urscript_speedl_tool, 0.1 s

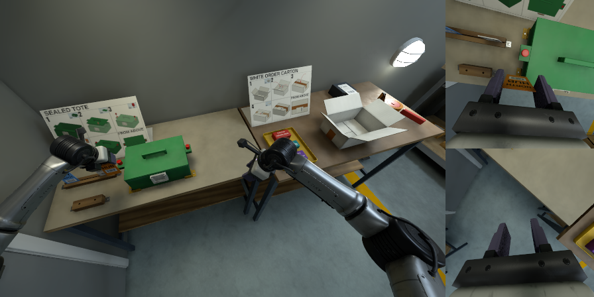R 102 564 325, -39 91 17, 40 0 92, 40. L -464 564 372, -12 92 38, 96 0 29, 55. Base. Camera 784, 0 79 61, 100 0 0

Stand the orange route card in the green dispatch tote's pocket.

speedl(in_tool([0.000, 0.000, 0.000, 0.00, 0.00, 0.00]), a=5) # right
rq_move(147) # right
speedl(in_tool([-0.057, 0.217, -0.048, 0.01, 0.11, -0.01]), a=5) # left
rq_move(132) # left
set_base([0.000, 0.000, 0.00])
